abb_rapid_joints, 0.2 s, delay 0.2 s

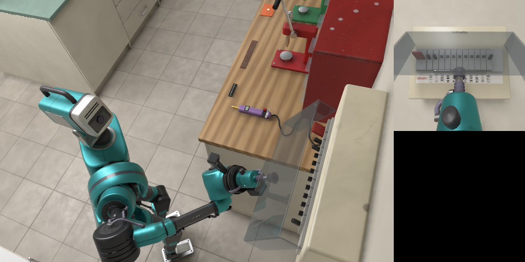R joints 20 131 -13 107 -12 -70 -66, 406 -475 1486, 55 -55 63, -79 -58 18, 40. Torso joints 475. Camera 236 -724 2150, 8 55 -83, 91 -37 -15
MoveAbsJ [20.1,131.4,-13.1,107.2,-12.1,-70.4,-65.6], vmax, fine, tool0;
g_MoveTo 40.0;
Set_torso [474.9];

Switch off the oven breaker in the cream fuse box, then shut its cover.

MoveAbsJ [23.6,132.5,-4.8,105.0,-5.4,-64.9,-75.2], vmax, fine, tool0;
